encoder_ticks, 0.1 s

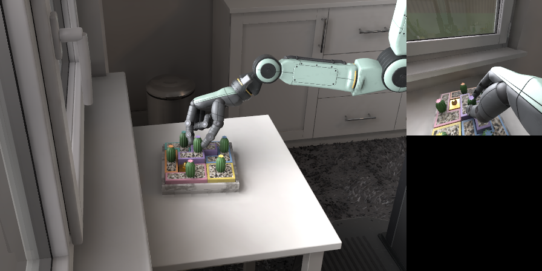R joints 13 -4 99 16 -46 30, 615 -25 84, 36 49 -79, 81 -59 1, 8, tips 20 37 149, 21 73 150, 8 54 75, -14 52 68. Torso joints 673. Base. Camera 819 1171 851, -15 -84 -53, -98 18 0
2192,2001,3180,2234,1519,2392,8,20,37,149,21,73,150,8,54,75,-14,52,68,673,0,0,2048

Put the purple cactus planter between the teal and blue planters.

2192,2000,3167,2239,1533,2386,0,21,47,146,23,64,147,8,54,76,-14,51,68,674,0,0,2048
